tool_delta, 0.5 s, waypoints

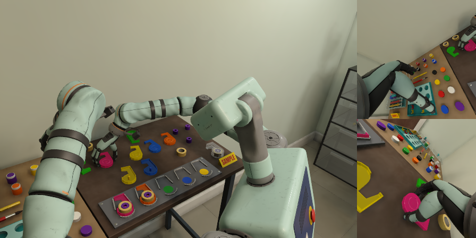R -233 676 851, 0 100 0, -85 -1 -53, 47, tips 13 9 105, 18 69 106, 4 68 106. L -256 435 560, 0 100 0, 88 0 -47, 81, tips 13 10 103, 18 -89 104, 3 -90 105. Base. Camera 689, 3 49 87, 100 -6 0

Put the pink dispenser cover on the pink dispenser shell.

R500500491500500500483t501518498i500488499m500491499 L500500500500500500500 B500500500
